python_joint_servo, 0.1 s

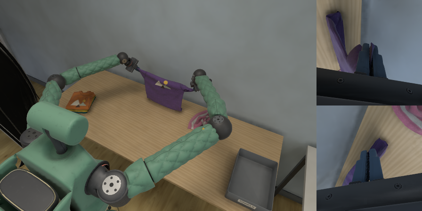R joints 105 35 -110 74 -80 57 85, 1041 -233 301, 38 19 -91, -67 -62 -41, 4. L joints 84 44 -78 80 79 -56 -66, 1040 264 299, 56 -32 -77, 78 -12 62, 3. Torso joints 703. Base. Camera -180 -585 1332, 63 34 -70, 49 -87 1
right.servo_j([1.828, 0.619, -1.924, 1.285, -1.397, 1.000, 1.489])
right.gripper.move(0.004)
left.servo_j([1.460, 0.764, -1.360, 1.403, 1.381, -0.984, -1.157])
left.gripper.move(0.003)
torso.move(0.703)
base.move(0.000, 0.000, 0.000)

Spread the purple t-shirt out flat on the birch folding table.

right.servo_j([1.829, 0.650, -1.942, 1.360, -1.407, 1.012, 1.542])
right.gripper.move(0.005)
left.servo_j([1.446, 0.816, -1.390, 1.499, 1.350, -0.953, -1.113])
left.gripper.move(0.004)
torso.move(0.698)
